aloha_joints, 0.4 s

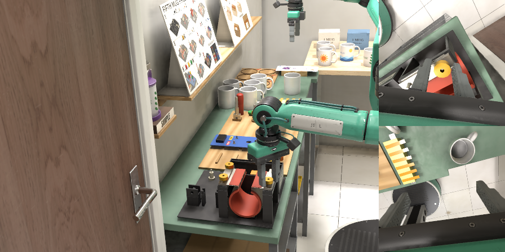R joints 136 64 -120 104 112 -98 37, 517 -396 307, 0 0 -100, 0 -100 0, 110. L joints 88 103 -84 103 92 -94 142, 374 658 145, 0 -1 -100, 63 78 -1, 34. Torso joints 566. Base. Camera 69 1851 849, 38 -84 -39, -92 -38 -7
[1.535, 1.791, -1.467, 1.804, 1.601, -1.636, 2.476, 0.31, 2.377, 1.114, -2.086, 1.819, 1.947, -1.708, 0.642, 1.00, 0.566, 0.000, 0.000, 0.000]

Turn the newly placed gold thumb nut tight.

[1.536, 1.790, -1.465, 1.805, 1.602, -1.639, 2.477, 0.00, 2.377, 1.114, -2.086, 1.819, 1.947, -1.708, 0.642, 1.00, 0.566, 0.000, 0.000, 0.000]
